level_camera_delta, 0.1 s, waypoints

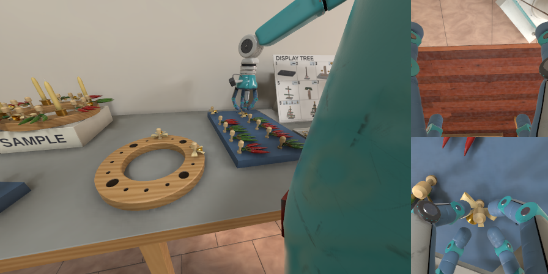R 160 167 570, 0 100 -1, 7 1 100, 29, tips 0 -21 123, 21 0 124, 0 21 124, -22 0 123. L -390 -103 -230, 0 100 0, 60 0 80, 126, tips 0 73 123, 73 0 123, 0 -73 123, -73 0 123. Base. Head -53 29. Camera 235, 0 48 88, 100 0 0

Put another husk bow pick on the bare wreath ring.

R500510500500500499487t500507500i492500500m500492500r506500500 L500500500 B500500500 E502500
